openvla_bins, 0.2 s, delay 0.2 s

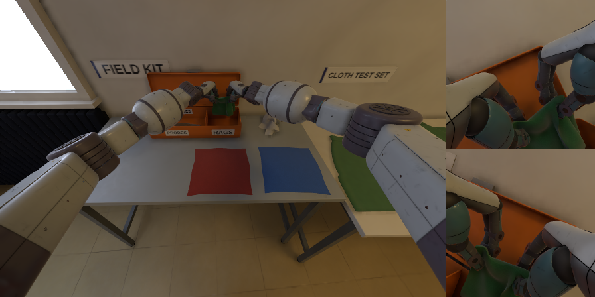R 38 -287 935, -30 30 91, -18 -95 25, 0, tips 22 50 151, 30 70 154, 6 70 153. L -45 -285 934, 29 30 91, -17 95 -26, 0, tips 22 -49 154, 30 -69 155, 6 -66 155. Base. Head 0 45. Camera 1447, 0 -71 -71

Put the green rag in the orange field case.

128 129 132 128 128 128 0 128 128 128 128 128 128 128 128 128 129 129 132 130 128 128 0 128 128 128 128 128 128 128 128 128 128 128 128 128 128
